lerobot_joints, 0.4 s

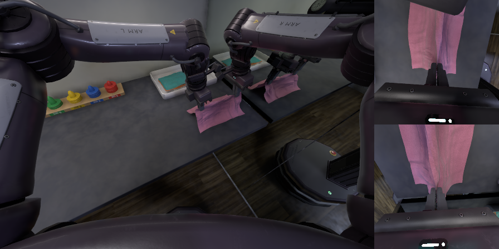R joints 116 18 -127 66 -78 22 16, 625 -224 84, 9 -19 -98, 89 46 0, 2. L joints 115 6 -111 80 -63 24 106, 539 -58 84, 10 -19 -98, -89 -46 0, 2. Torso joints 608. Base. Head 0 52. Camera 132 -1 492, 61 0 -79, 0 -100 0
{"right_j1.pos": 116.1, "right_j2.pos": 17.6, "right_j3.pos": -127.2, "right_j4.pos": 65.7, "right_j5.pos": -78.1, "right_j6.pos": 22.3, "right_j7.pos": 15.7, "right_grip.pos": 2, "left_j1.pos": 114.6, "left_j2.pos": 6.1, "left_j3.pos": -111.3, "left_j4.pos": 80.0, "left_j5.pos": -62.7, "left_j6.pos": 24.3, "left_j7.pos": 105.6, "left_grip.pos": 2, "t1.pos": 608.5, "forward.pos": 0.0, "left.pos": 0.0, "turn_left.pos": 0.0, "pan.pos": 0.1, "tilt.pos": 52.1}

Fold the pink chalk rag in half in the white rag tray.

{"right_j1.pos": 122.2, "right_j2.pos": 14.9, "right_j3.pos": -130.6, "right_j4.pos": 64.8, "right_j5.pos": -79.9, "right_j6.pos": 29.0, "right_j7.pos": 14.3, "right_grip.pos": 1, "left_j1.pos": 120.0, "left_j2.pos": 6.3, "left_j3.pos": -110.5, "left_j4.pos": 79.4, "left_j5.pos": -65.4, "left_j6.pos": 29.7, "left_j7.pos": 105.1, "left_grip.pos": 0, "t1.pos": 608.9, "forward.pos": 0.0, "left.pos": 0.0, "turn_left.pos": 0.0, "pan.pos": -0.1, "tilt.pos": 52.0}
